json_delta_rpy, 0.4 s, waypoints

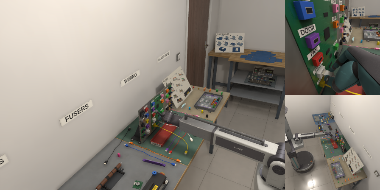R 823 -329 971, 65 -12 -75, -15 -99 3, 0, tips 18 34 122, 16 59 122, 7 32 70, -8 29 63, -17 31 56. Base. Camera 373 1015 1964, 34 -81 -47, -93 -35 -6

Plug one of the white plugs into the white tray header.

{"arm": {"position": {"x": 1.0, "y": 0.9, "z": -0.4}, "rotation": {"roll": -0.6, "pitch": -2.8, "yaw": -3.6}, "thumb": {"thumb_x": 2.7, "thumb_y": 19.6, "thumb_z": -8.0}, "index": {"index_x": 3.0, "index_y": -19.2, "index_z": -6.9}, "middle": {"middle_x": 0.0, "middle_y": 0.0, "middle_z": -0.1}, "ring": {"ring_x": -0.3, "ring_y": -0.1, "ring_z": -1.0}, "little": {"little_x": 0.5, "little_y": -0.4, "little_z": 1.4}}}
